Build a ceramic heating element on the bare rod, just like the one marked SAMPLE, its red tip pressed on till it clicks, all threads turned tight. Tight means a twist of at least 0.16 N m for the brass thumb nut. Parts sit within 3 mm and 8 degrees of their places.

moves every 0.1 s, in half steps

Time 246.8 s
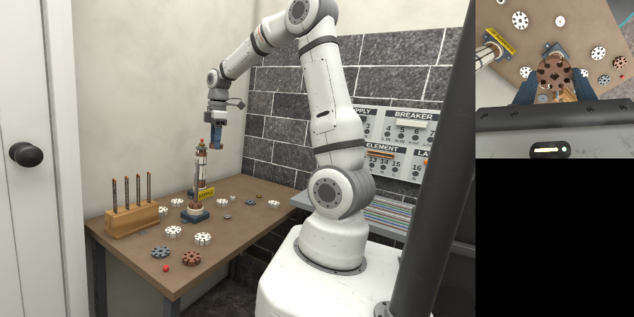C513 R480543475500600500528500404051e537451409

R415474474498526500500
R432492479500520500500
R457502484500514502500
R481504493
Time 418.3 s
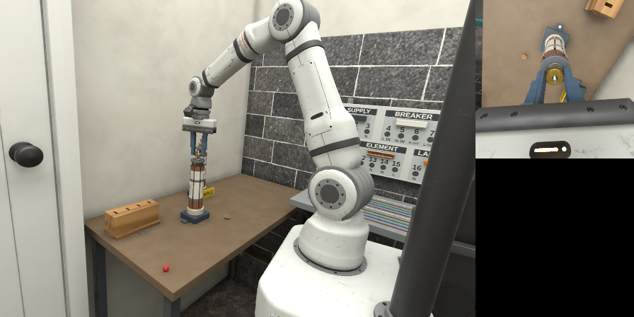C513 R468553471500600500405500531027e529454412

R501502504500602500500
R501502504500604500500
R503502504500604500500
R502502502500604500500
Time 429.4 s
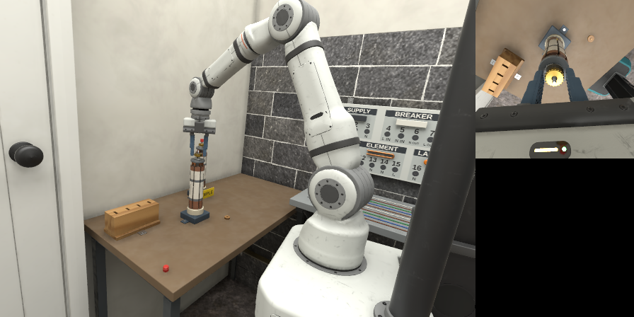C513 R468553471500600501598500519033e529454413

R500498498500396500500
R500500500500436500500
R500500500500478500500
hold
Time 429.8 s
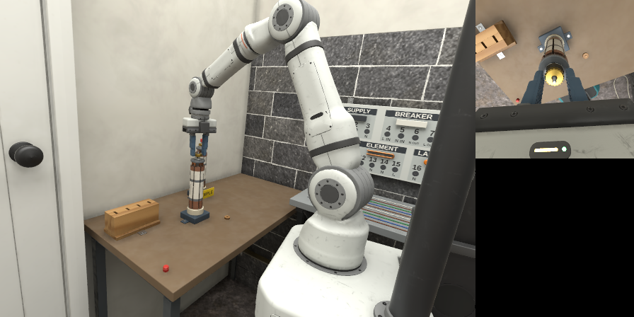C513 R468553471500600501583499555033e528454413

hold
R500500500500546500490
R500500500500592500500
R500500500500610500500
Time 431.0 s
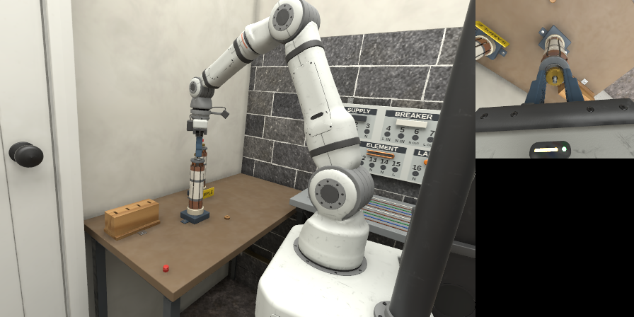C513 R468553471500600501505501400026e529454413

R498500502500610500500
R498500502500610500500
R498500502500612500500
R498500502500612500500
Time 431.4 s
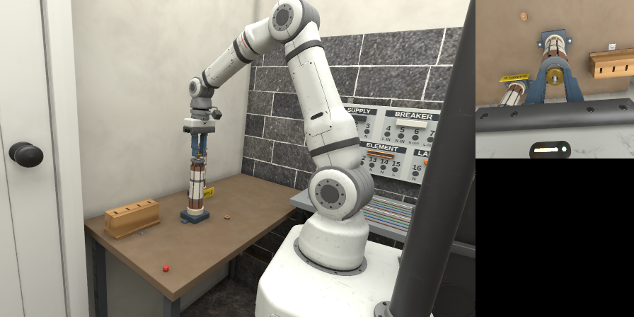C513 R468553471500600500429500429026e528454413

R498500502500610500500
R499500504500610500500
R501500504500612500500
R501500504502612500500
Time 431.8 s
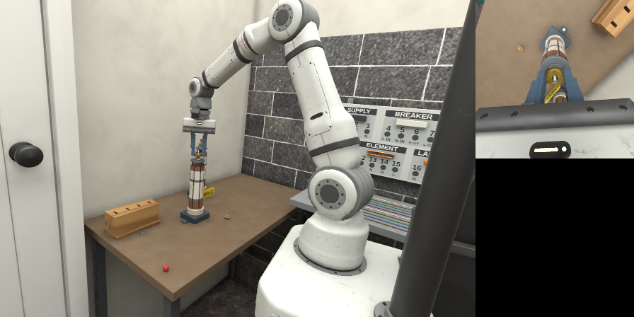C513 R468553471500600500400500505026e528454413

R501500504502612500500
R501500504500610500500
R501500504500610500500
R503500504502612500500
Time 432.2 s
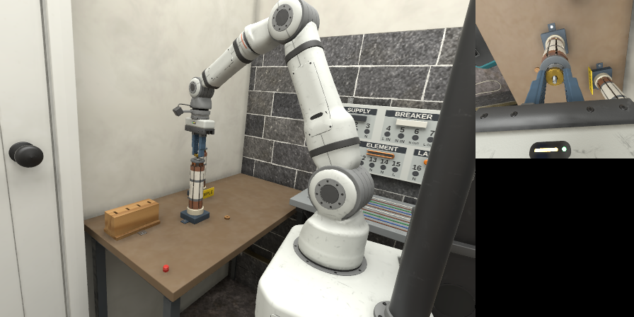C513 R468553471500600500436500577026e528454413

R503500504502612500500
R503500504500610500500
R502500502500610500500
R502500502500612498500
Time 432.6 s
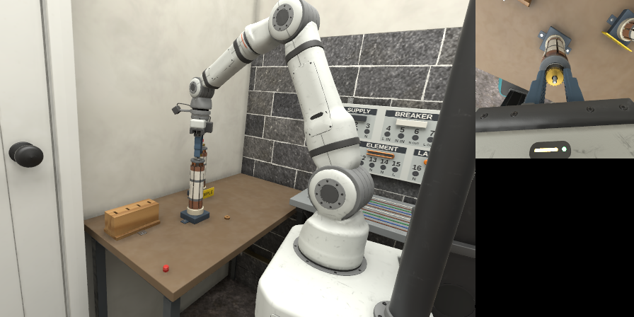C513 R468553471499600500514500599026e529454413

R502500502500604498500
R502500502500564500500
R502500502500524500500
hold
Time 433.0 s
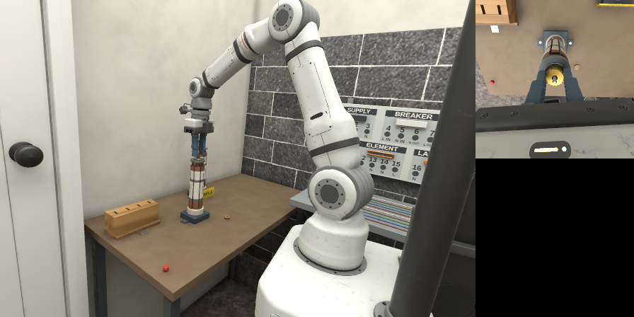C513 R468553471499600500552500585026e529454413

hold
R502500502502452500508
R502500502502406500500
R502500502502388500500
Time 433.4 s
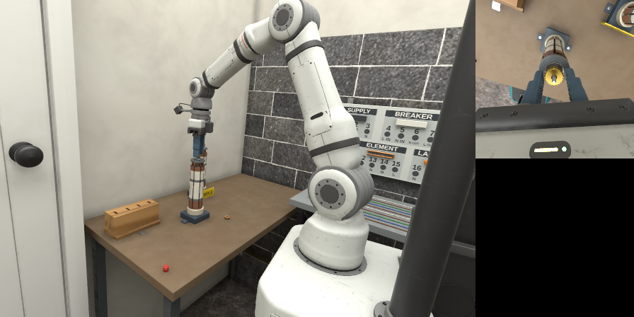C513 R468553471499600501510499599034e529454413

R500500500500388500500
R500500498500388500500
R500500500500388500500
R500500500500390500500
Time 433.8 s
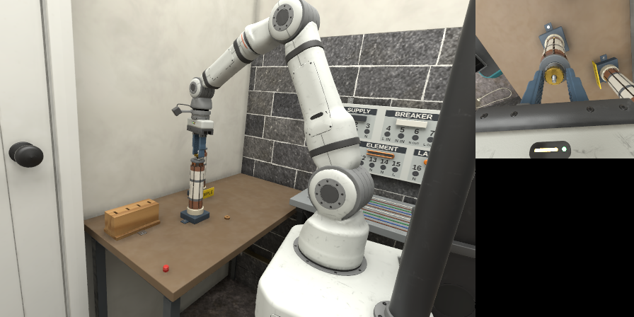C513 R468553471500600500433499574034e529454413

R500500500500390500500
R500500500500388500500
R500500500500388500500
R500500500500390500500
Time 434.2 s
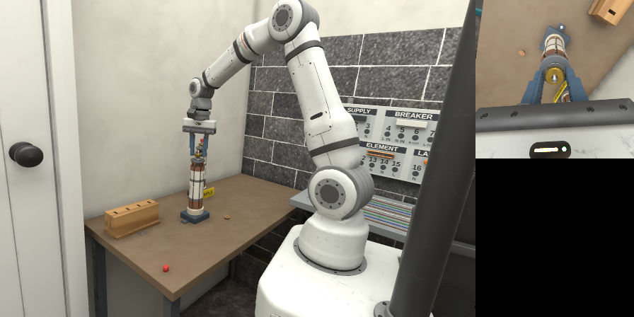C513 R468553471500600500401500510034e528454413

R500498500500390500500
R502498500500390500500
R502500500500388500500
R500500500500388500500
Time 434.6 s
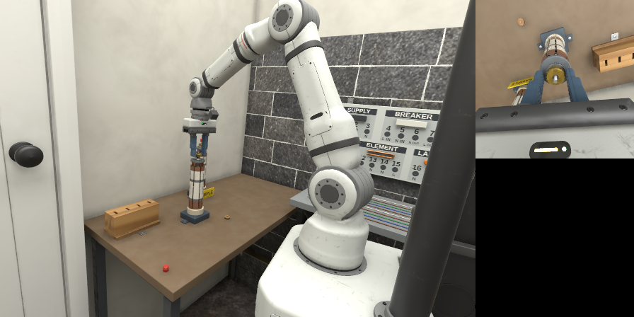C513 R468553471500600500433500426034e528454413

R500500500500390500500
R500500500500390502500
R500500500500390502500
R500498500502390500500
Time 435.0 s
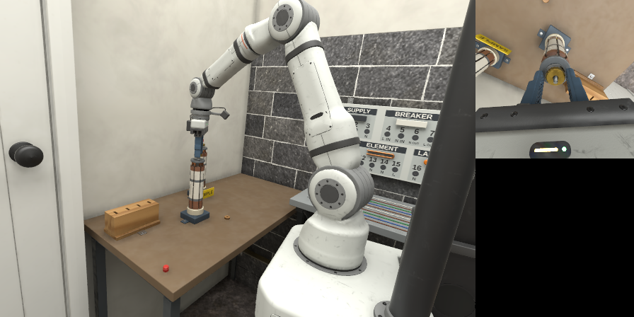C513 R468553471500600500509500400034e529454413

R500500500502388500500
R500500500500388500500
R500500500500390500500
R500500500500390500500
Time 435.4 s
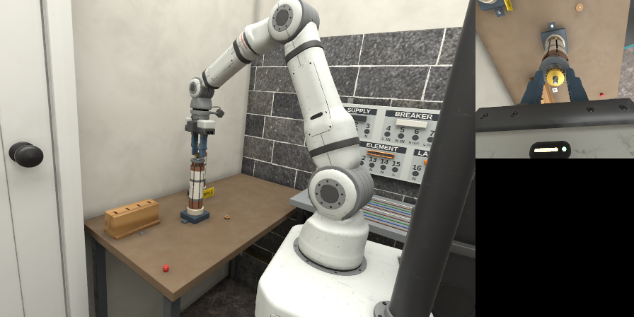C513 R468553471500600500580500440034e528454413

R500500500500388500500
R500498500500388500500
R500498500500390500500
R500500500500390502500
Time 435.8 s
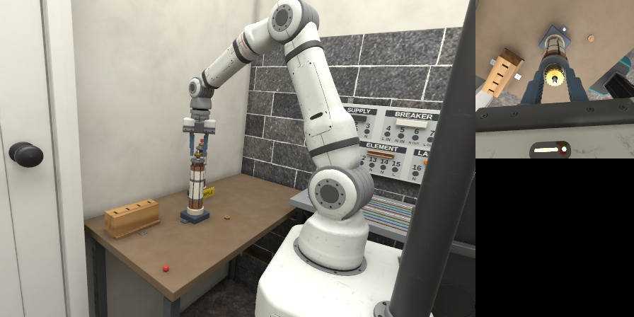C513 R468553471500600500598500519034e528454413

R502500500500396502500
R502500500500436500500
R500500500500478500500
R500500500500496500500
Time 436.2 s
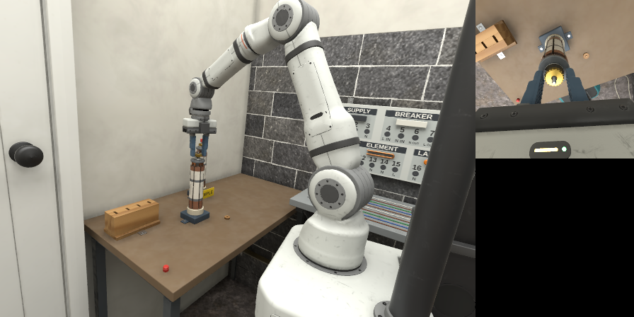C513 R468553471500600500583500555034e528454413

hold
R500498500500508500490
R500500500500548500500
R500500500500588500500
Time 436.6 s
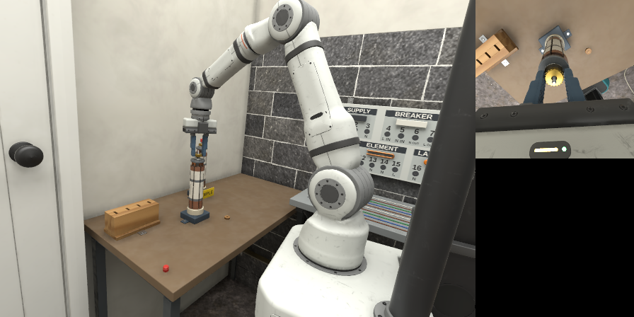C513 R468553471500600500594500534026e529454413

R500500500500606500500
R502500500500610500500
R500500500500612500500
R500500500500612500497
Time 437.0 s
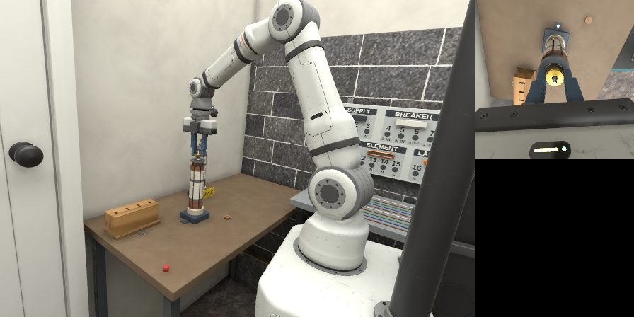C513 R468553471499600501589501454026e529454413

R500500500500612500500
R500500500500612500500
R500500500498612500500
R500500500498610500500
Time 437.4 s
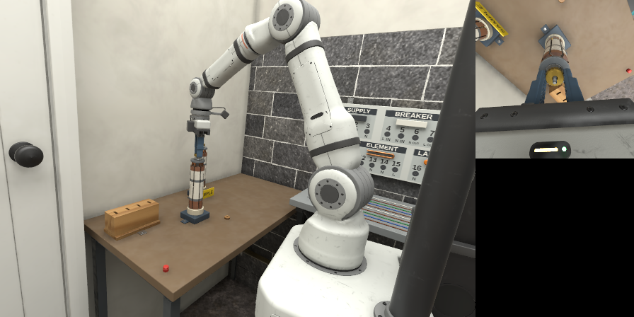C513 R468553471499600500525500403026e529454413

R498500502500610500500
R498500502500612498500
R498500502500612500500
R498500502500612500500
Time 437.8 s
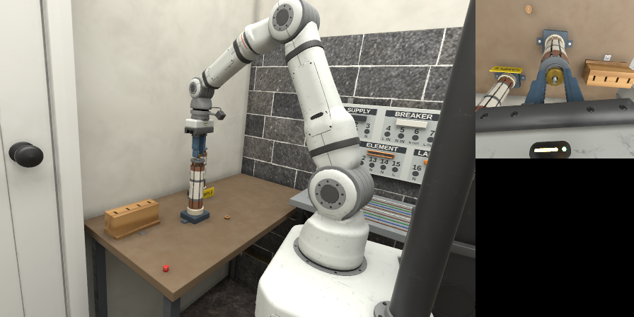C513 R468553471500600501445500417026e528454413

R498500502500610500500
R498500502500610500500
R501500504500612500500
R501500504500612500500
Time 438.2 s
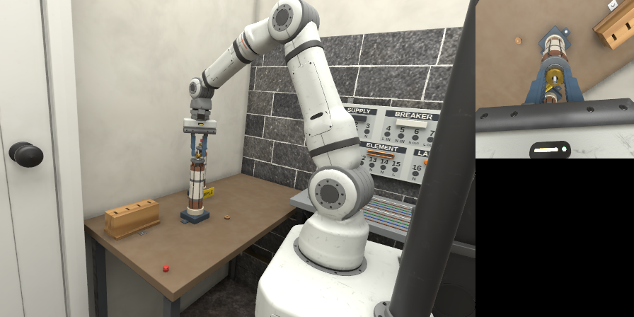C513 R468553471500600500401500485026e528454413

R501500504500612500500
R501500504502612500500
R501500504502610500500
R501500504500610500500
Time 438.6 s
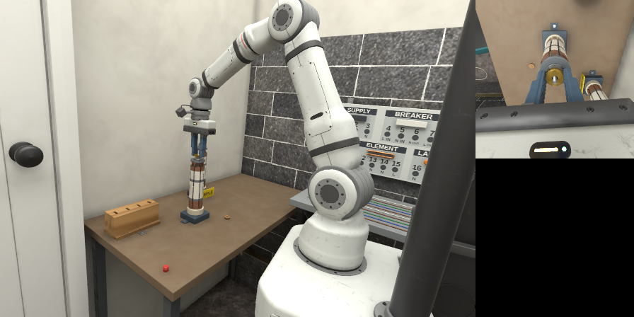C513 R468553471500600500422500563026e528454413

R503500504500612500500
R503500504500612500500
R503500504500612500500
R502500502500612498500
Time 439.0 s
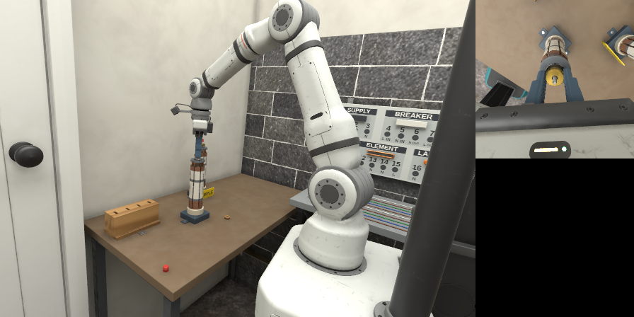C513 R468553471499600500495500600026e529454413

R502500502500610498500
R502500502500602498500
R502500502500566500500
hold
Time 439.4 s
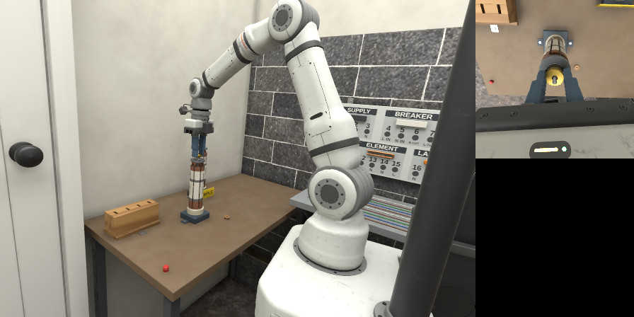C513 R468553471499600500552500585026e528454413

hold
hold
R502500502502454500508
R502500502502406500500
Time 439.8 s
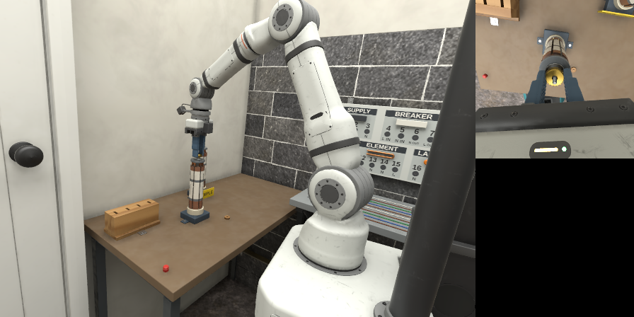C513 R468553471499600501532500595026e529454413

R502500502500388500500
R502500500500388498500
R500500500502388500500
R500498500500388500500
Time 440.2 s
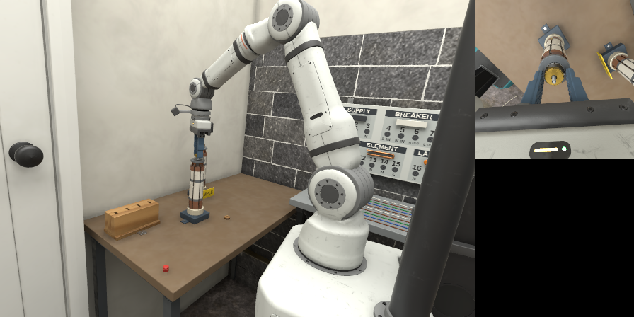C513 R468554471500600501451499587034e528454413

R500498500500388500500
R500500500500390500500
R500500498500390500500
R500500500500388500500
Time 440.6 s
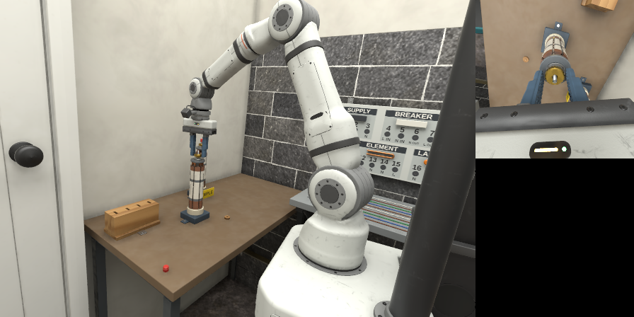C513 R468553471500600501402500522034e528454413

R500500500500388500500
R500500500500390500500
R500498500500390500500
R500498500500388500500
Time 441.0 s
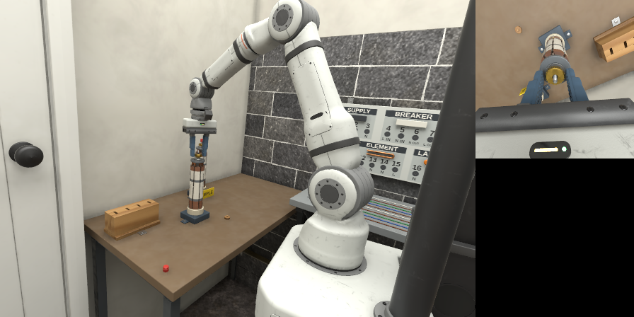C513 R468553471500600501418500442034e528454413

R500500500500388500500
R500500500500390500500
R500500500500390500500
R500498500500390500500
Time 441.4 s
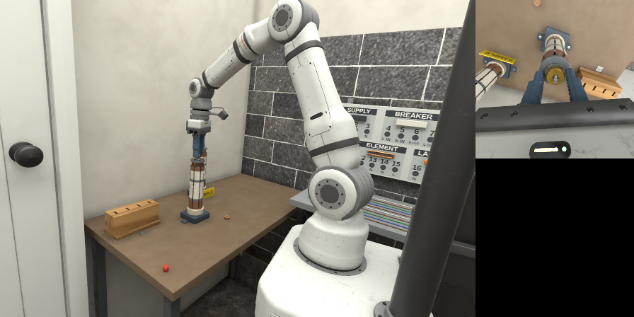C513 R468553471500600500488500401034e528454413

R500498500500388500500
R502500500500388500500
R502500500500390500500
R500500500500390502500
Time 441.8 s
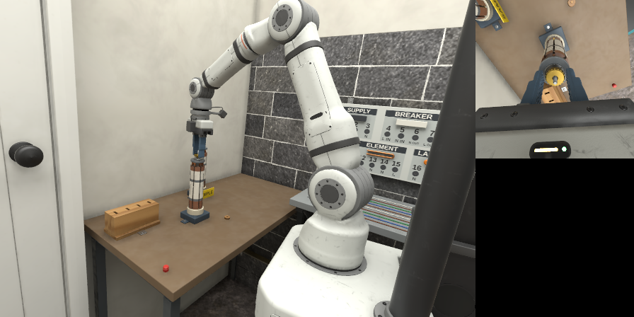C513 R468553471500600500565500424034e528454413

R500498500500388502500
R500498500502388500500
R500500500502390500500
R500500500500390500500
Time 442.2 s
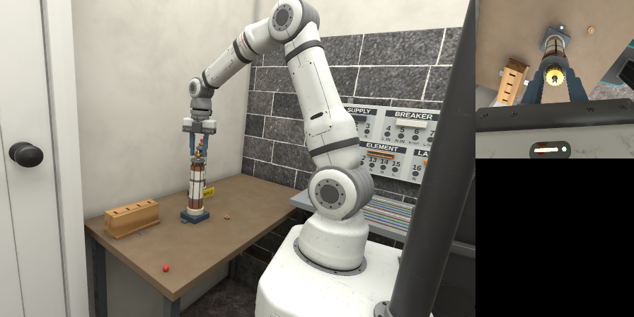C513 R468553471500600501600500497034e528454413

R500500500500388500500
R500500500500396500500
R500500500500436500500
R500500500500478500500
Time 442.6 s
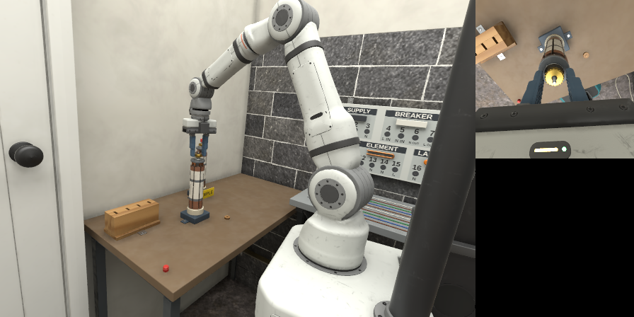C513 R468553471500600501584500554034e528454413

hold
hold
R500498500500546500490
R500498500500592500500
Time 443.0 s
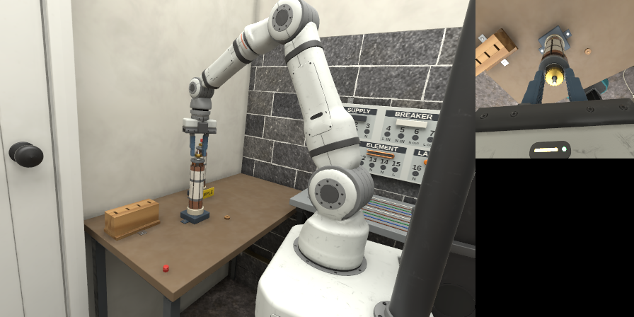C513 R468553471500600501594500534028e528454413

R500500500500610500500
R502500500500612500500
R500500500500612500500
R500500500500610500496
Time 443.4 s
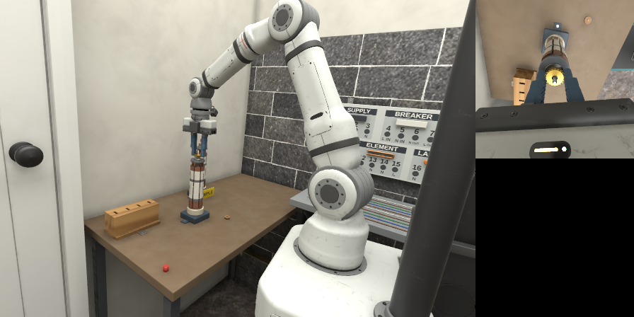C513 R468553471500600500588500453026e528454413

R500500500500610500500
R500500500500612500500
R500500500500612500500
R498500500500610500500
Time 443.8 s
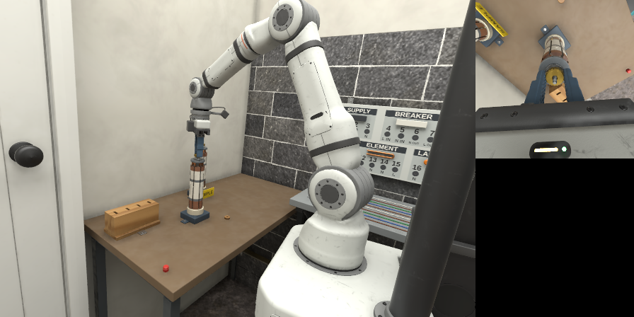C513 R468553471500600500525500403026e529454413

R498500500500610500500
R498500502500612500500
R500500502500612500500
R500500502500610500500
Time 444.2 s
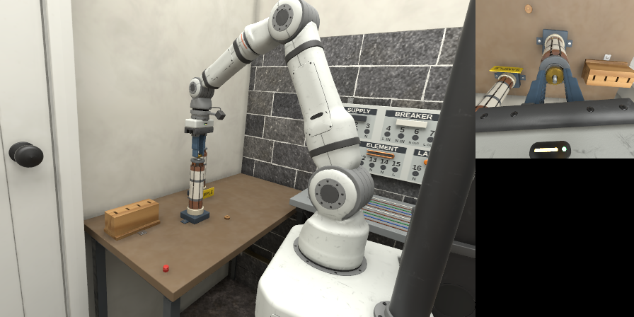C513 R468553471500600500445500417026e528454413

R500500502500610500500
R500500502500612500500
R500500502500612500500
R500500502500610500500
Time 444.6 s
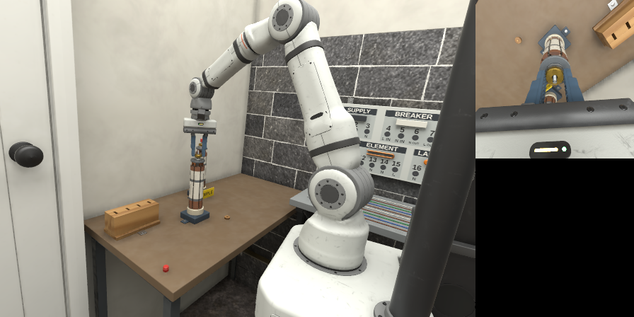C513 R468553471500600500401500485026e528454413

R500500502500610500500
R500500502500612500500
R500500502500612500500
R500500502500610500500
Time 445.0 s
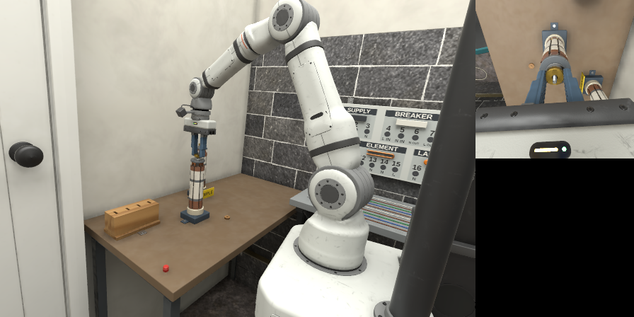C513 R468553471500600500422499563026e529454413

R500500502500610500500
R500500502500612500500
R500500502500612500500
R500500502500610500500
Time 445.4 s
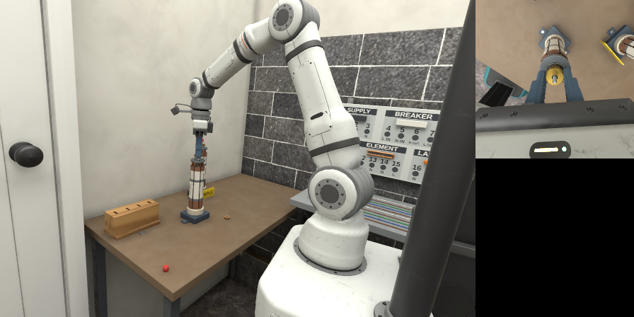C513 R468553471500600501494499600026e529454413

R500500502500610500500
R500500502500604500500
R500500502500566500500
hold
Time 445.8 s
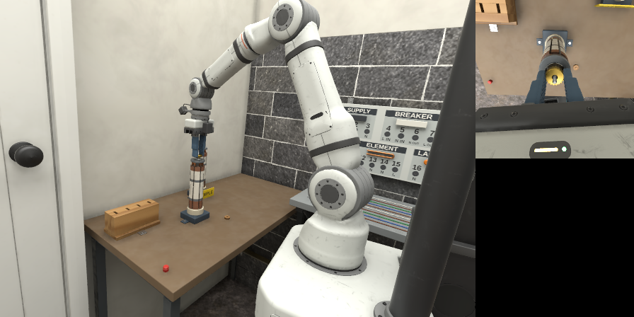C513 R468553471500600501551499586026e528454413

hold
R500500502500500500500
hold
R500500502500492500510
R500500502500452500508
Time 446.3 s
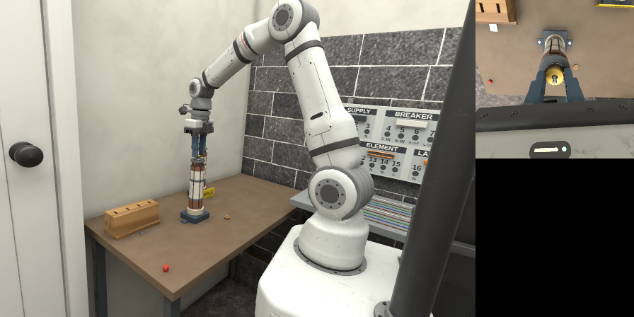C513 R468553471500600501546499589032e528454413

R500500502500410500500
R500500500500392500500
R500500500500390500500
R500500500500390500500
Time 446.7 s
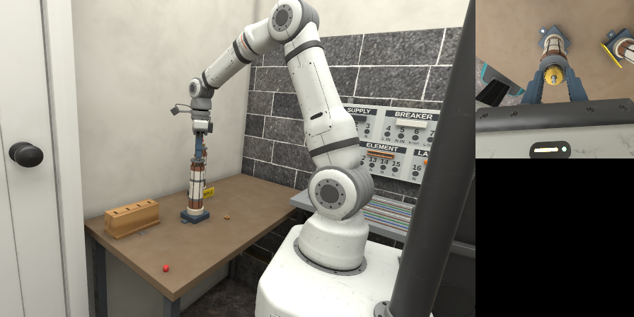C513 R468553471500600501469499595034e528454413

R502500500500388500500
R502500500500388500500
R500500500500388500500
R500500500500390500500
